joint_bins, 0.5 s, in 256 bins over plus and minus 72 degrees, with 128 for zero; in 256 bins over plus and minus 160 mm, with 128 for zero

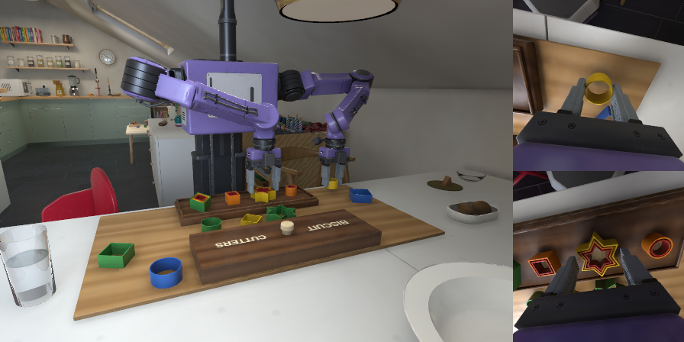R joints 94 17 71 113 61 86 -107, 348 17 66, 0 0 -100, 1 100 0, 73. L joints 125 81 30 138 51 82 -147, 328 287 47, 0 0 -100, 1 100 0, 44. Torso joints 704. Base. Camera 1150 -332 366, -89 36 -27, 37 93 1

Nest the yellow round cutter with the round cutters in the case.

130 145 130 115 133 133 128 180 118 87 156 127 154 119 162 113 128 128 128 128
